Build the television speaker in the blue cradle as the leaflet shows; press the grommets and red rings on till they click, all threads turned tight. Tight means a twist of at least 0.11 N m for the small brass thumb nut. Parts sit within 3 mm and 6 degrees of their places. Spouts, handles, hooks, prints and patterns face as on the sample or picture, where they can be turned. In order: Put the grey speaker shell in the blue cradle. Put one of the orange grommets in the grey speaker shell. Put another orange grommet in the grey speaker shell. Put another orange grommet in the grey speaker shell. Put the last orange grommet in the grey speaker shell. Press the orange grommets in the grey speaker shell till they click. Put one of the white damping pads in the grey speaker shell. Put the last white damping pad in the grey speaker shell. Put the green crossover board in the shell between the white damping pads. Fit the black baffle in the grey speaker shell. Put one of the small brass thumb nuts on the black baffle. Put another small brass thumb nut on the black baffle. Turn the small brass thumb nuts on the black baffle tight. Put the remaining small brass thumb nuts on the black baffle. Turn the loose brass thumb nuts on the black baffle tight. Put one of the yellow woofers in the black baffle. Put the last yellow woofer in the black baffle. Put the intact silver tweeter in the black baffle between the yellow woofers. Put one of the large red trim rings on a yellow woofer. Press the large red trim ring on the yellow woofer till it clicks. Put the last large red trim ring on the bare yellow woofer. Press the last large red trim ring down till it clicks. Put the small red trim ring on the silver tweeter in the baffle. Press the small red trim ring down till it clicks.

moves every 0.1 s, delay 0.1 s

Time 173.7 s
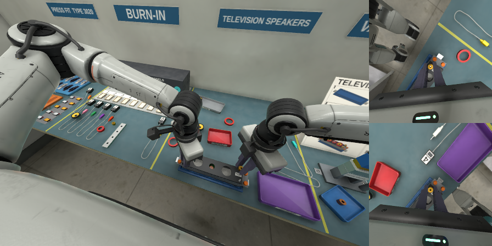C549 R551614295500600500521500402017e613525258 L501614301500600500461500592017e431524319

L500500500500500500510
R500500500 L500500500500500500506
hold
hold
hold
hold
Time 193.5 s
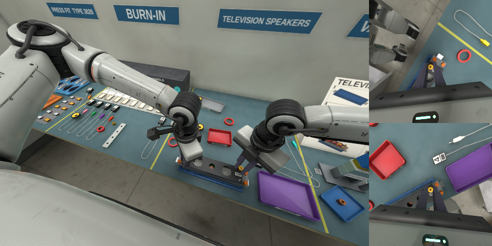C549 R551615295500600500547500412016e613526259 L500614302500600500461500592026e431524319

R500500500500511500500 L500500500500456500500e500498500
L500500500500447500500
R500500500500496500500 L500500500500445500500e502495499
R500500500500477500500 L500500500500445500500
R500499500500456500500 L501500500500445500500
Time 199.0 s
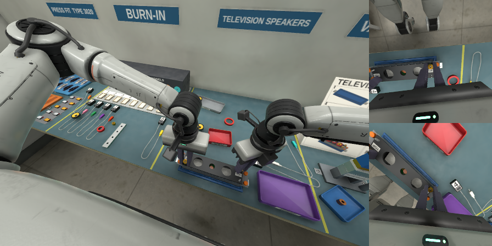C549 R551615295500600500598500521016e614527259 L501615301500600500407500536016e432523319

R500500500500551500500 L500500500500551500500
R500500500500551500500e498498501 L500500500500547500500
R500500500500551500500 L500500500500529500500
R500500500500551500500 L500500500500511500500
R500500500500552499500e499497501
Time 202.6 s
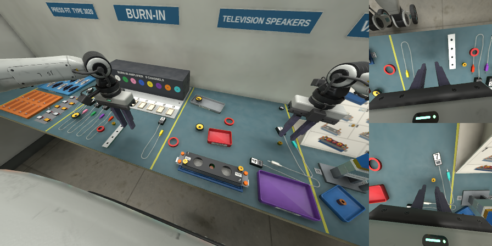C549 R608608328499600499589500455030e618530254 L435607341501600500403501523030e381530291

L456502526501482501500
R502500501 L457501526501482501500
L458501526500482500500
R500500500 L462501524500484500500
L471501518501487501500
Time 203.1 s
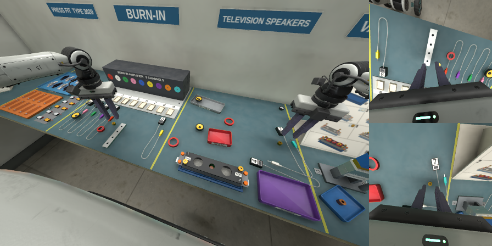C549 R612608330500600500592500460030e617531256 L411608355501600499401501488030e378531288

L482501511501480501500
L493500505500464501500
L499500502500453501500
L500500500500450501500e501497501
L500500500500449500500
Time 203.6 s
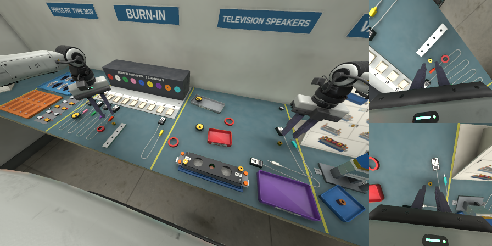C549 R611608330500600500592500460030e617531256 L405608359500600499426499433030e379531289

L501500500501449500500
L500501500501460500500
L500500500500481500500
hold
L500500500500500500500
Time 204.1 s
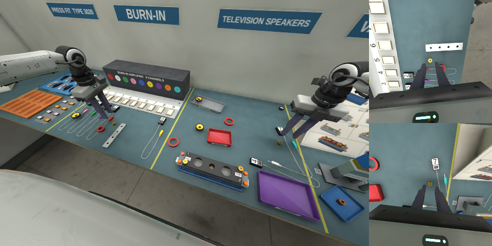C549 R611608330500600500592500460030e617531256 L405608359500600500483500402030e379531289

L500500500
R500507500500498500500 L500507500500498500500
R500519500500494500500 L501519500500494500500
R500530500500493500500 L501530501500493500500
R500535500500494500500 L500535501500495500500e504504505
R499530500 L500530500501497500500e503503504
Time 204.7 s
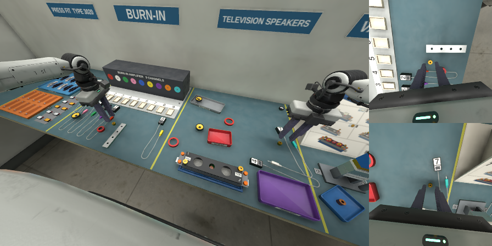C549 R611616330500600500594500466030e616535256 L405616359500600500489500401030e380533290

R499520500500499500500 L500519500
R500510500 L500510500
L500504500
hold
hold
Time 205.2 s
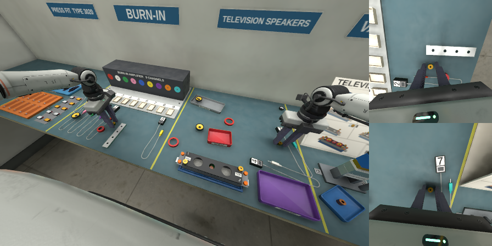C549 R611625330500600500595500469030e616539258 L405625359500600500492500400030e381534292

R500500500500500500483 L500500500500500500484
hold
hold
hold
hold
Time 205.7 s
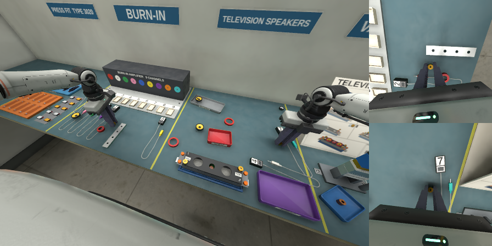C549 R611625330500600500595500469016e616539258 L405625359500600500492500400017e381534292

L500500499500500500495
R500494500 L500492499
R500483500 L500480500
R499470499500499500500 L503467499499498500500
R496459498500498500500 L509457496499496500500
R487463491500494500500 L520463490500492500500
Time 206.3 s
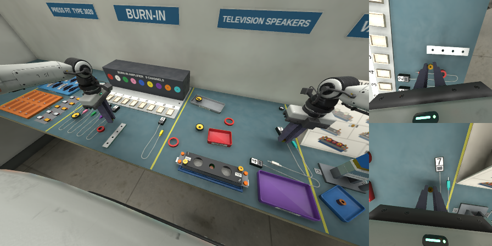C549 R611616330500600500595500470016e616536256 L406615359500600500494500400017e380532290

R474478481500489500500 L534481483500486500500
R465491475499485500500 L543495478499482500500e503494503
R463498474499483501500 L546500477499481499500e504493504
R462500474499482501500e506494489 L546501477500481499500
R462500474500483501500 L546500477500481499500
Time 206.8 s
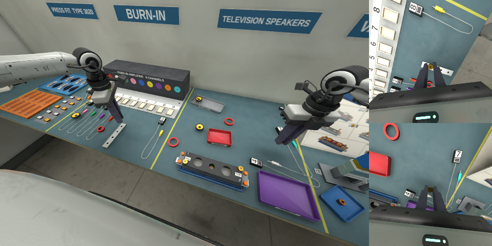C549 R595607318501600500600499495016e621529249 L426607349500600500523500403017e380529290

R462500474500483501500 L546500477500481499500
R462501473499483501500 L546501477499481499500
R462501474499483500500 L546500478499481499500
R462500474499483500500 L546500478500481500500
R462500474499483501500 L545500477500481500500e526489520
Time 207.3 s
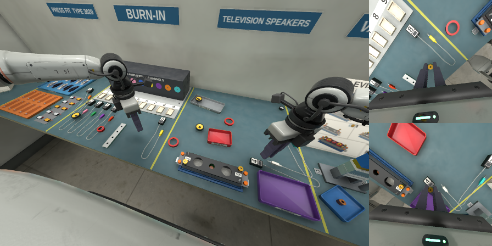C549 R574607304501600500596499527016e622528247 L452607336500600500556500417017e387526298

R463500474500483501500 L545500477500480499500e528488519
R463500474500482500500e492494511 L546500478500480499500
R463500474499483500500 L546500478500481499500
R467500478499485501500 L545500477500481499500
R475500483499489501500 L545500477500481499500
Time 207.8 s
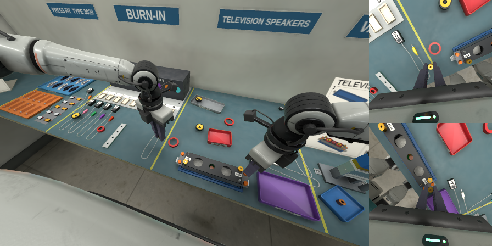C549 R554608289501600500582499557016e618526253 L477608324499600500582501442017e404520309

R485500489500481501500 L546499477499481499500
R494500495500464500500 L546500478499481499500
R499500499500451500500e499500501 L540500481500483500500e541493508
R500500500499447500500 L530500484500487500500e533493504
R500500500500447500500 L519500490500491499500
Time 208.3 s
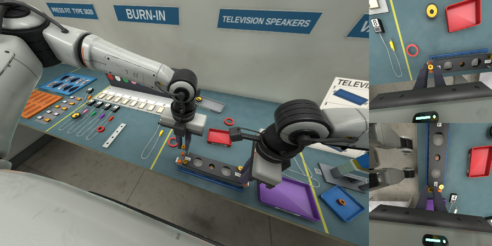C549 R548607285500600500533500594016e616526256 L500608313499600500596501472017e428517317

R500500501500447500500 L508500496
R500500501500447500500
R500500500500447500500e501500499
R500500500500447500500
R500500500500446500500 L500499500
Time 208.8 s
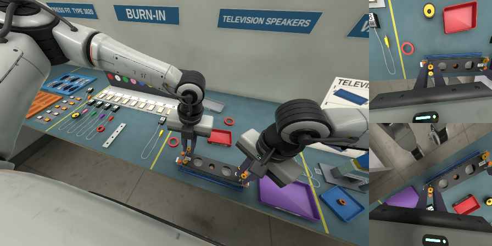C549 R548607286500600500438500578016e616527256 L504607311500600500597500478017e433516317

R500500500500458500500
R500500500500480500500
hold
hold
R500507500 L500507501
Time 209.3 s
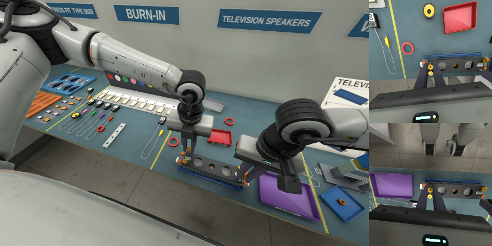C549 R548607286500600500408500540016e616528256 L504607311500600500597500478017e433516317

R500513499 L500514501
R500513499 L499514501
R499510500 L499510500
R499508500 L500507500
R500506500500503500500e499499501 L500506500500504500500
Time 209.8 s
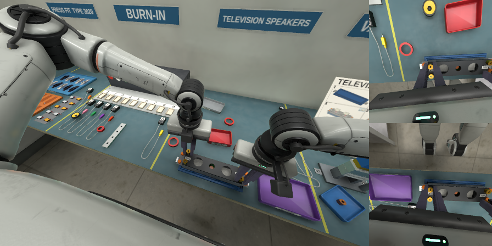C549 R548613285500600500409500540016e616531257 L504613311500600500597500478017e433519318

R501503500500522500500 L500503500500522500500
R500500500500542500500 L500501500501541500500
R500500500500551500500 L500501500500550500500e499503501
R500500500500552500500 L500501500500552500500
R500500500500553500500 L500501500500552500500
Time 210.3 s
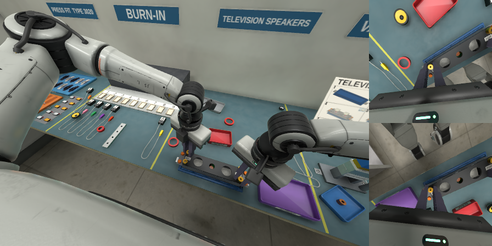C549 R548614285500600500449500586016e616531257 L504614311500600500566500425017e434521319

R501500500500553500500e501499499 L500501500500552500500
R501500500500553500500 L500501500500551500500
R500500500500553500500 L499501500500551500500e500501500
R500500500500553500500 L499501501500552500500
R500500499500552500500 L499501501501552500500
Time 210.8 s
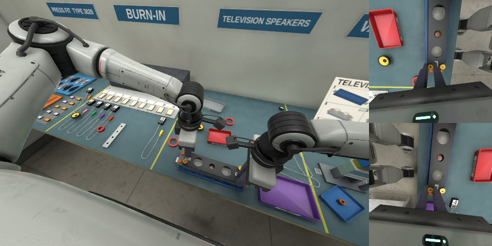C549 R548614286500600500546500589016e616532257 L504614311500600500475500403017e433523319

R500500499500552500500e500500500 L499500501501552500500
R500500499499553500500 L499500501500552500500
R500500499499553500500 L499500501500552501500
R500500499500553500500e500499500 L500500501501552501500e502500500
R500500499500552500500 L500500501501552500500
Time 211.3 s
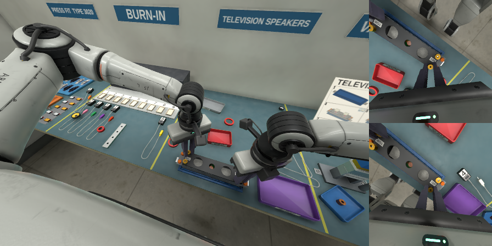C549 R548614286500600500600500510016e616533257 L504614311500600500405500468017e432525319

R500500499500552500500 L500500501500552500500
R500500499499553500500 L500500501500552500500
R500500499499549500500e500499500 L500500501501552500500e501500500
R500500499500531500500 L500500501501552500500
L500500501500548500500
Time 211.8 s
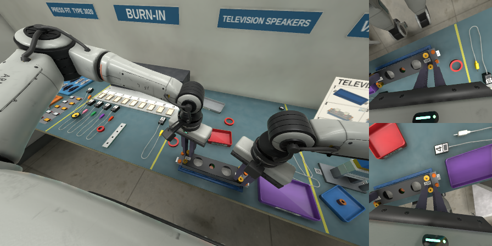C549 R548614286500600500567500426016e616532257 L504614311500600500421500562017e432526319

L500500501500530500500
hold
hold
hold
R500500499499500500510 L500500500501500500510
R500500499499500500507 L500500500501500500506
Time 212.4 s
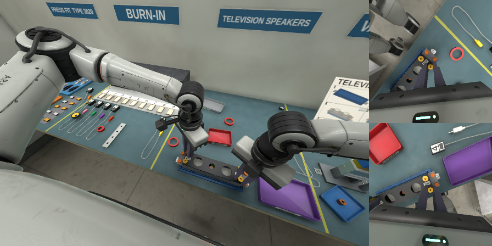C549 R548614286500600500564500423016e616532257 L504614311500600500448500586017e432526319

hold
R500500499500499500500
hold
hold
R500500501500488500500 L500500500500487500500
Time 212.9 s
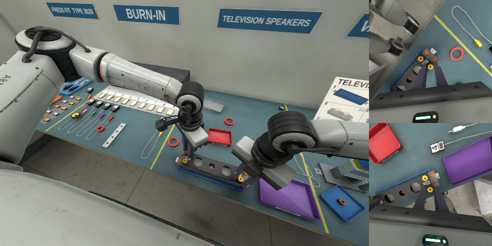C549 R548614285500600500564500423023e616532257 L504614311500600500448500586023e432526320

R500500501500465500500 L500500500500465500500
R500500500500450500500 L500500500500450500500e500497500
R500500500500446500500 L500500500500446499500
R500500500500445500500 L501500500500445499500e502495499
R500500500500444500500 L500501500499445500500
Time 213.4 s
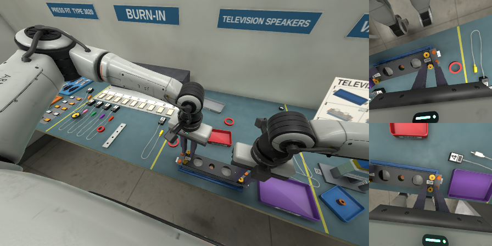C549 R548614285500600500598500478023e616533257 L504614311500600501407500536023e432526319

R500500500500445500500e500497500 L500500500499445500500
R500500500500445500500 L500500500500444500500
R500500500500445500500 L500500500500445500500
R500500500500445500500 L500500500500445500500
R500500500500445500500e500497500 L500500500500445500500e501495499
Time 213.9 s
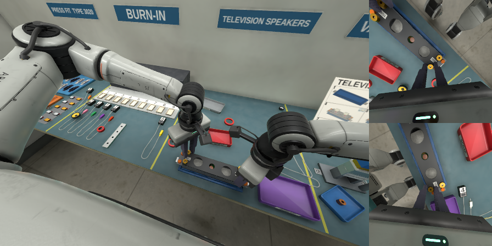C549 R548614285500600500568500574023e616532257 L504614311500600500422500437023e433524319

R500500500499445500500 L500500500500445500500
R500500500499445500500 L500499500500445500500
R500500501500445500500 L500500500500445500500
R500500500500444500500e500497500 L500500500500445500500e502495499
R500500500500444500500 L500500500500445500500
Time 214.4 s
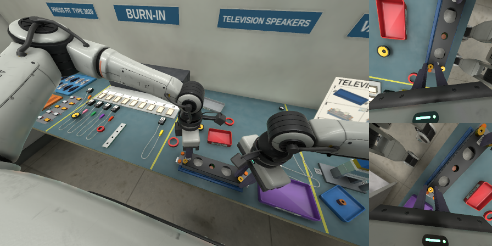C549 R548614285500600500470500595023e616532257 L504614311500600500515500401023e433523319

R500499500500445500500 L500500500501445500500
R500500500500445500500 L500500500500445500500
R500500500500445500500e500498500 L500500500500445500500e502494499
R500500500500445500500 L500500500500444500500
R500500500500445500500 L500500500500444500500
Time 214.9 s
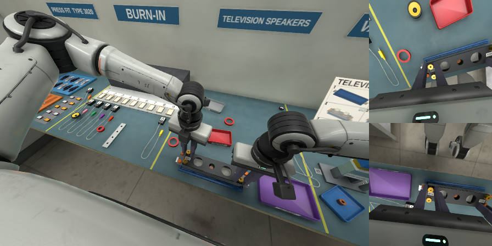C549 R548614285500600500402500521023e616531257 L504614311500600500593500463023e434520318

R500500500500445500500 L500500500500445500500
R500500500500457500500e499497501 L500500500500458500500e502493498
R500500500500480500500 L500500499500480500500
R500500500500495500500
hold
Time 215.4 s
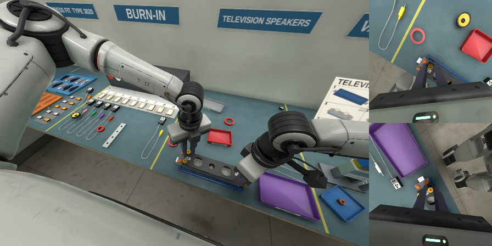C549 R548614285500600500417500444023e616530257 L504614311500600500591500542023e435517318

R500500500500500500490 L500500501500500500491
L500501500
hold
hold
hold
R500501500
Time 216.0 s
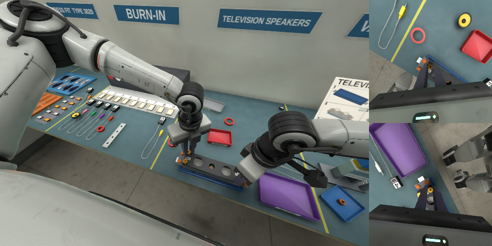C549 R548614285500600500417500444016e616530257 L504614311500600500590500543017e435517318

R500501500500513500500 L500500500500513500495
R500501500500535500496 L500500500500535500500
R500501500500550500500 L500500500500550500500
R500501500500555500500e499500501 L500500500500554500500
R500501500500555500500 L500500500500555500500
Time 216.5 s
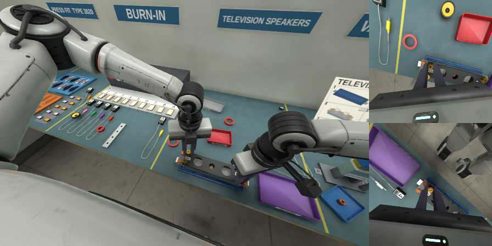C549 R548614285500600500401500485016e616531257 L504614311500600500600500499017e434519318

R500501500500555500500 L500500500500555500500
R500501500500555500500 L500500501500555500500
R500500500500555500500e500499500 L500500501500555500500e499502500
R501500500500556500500 L500500500500555500500
R501500500500556500500 L500500500500555500500
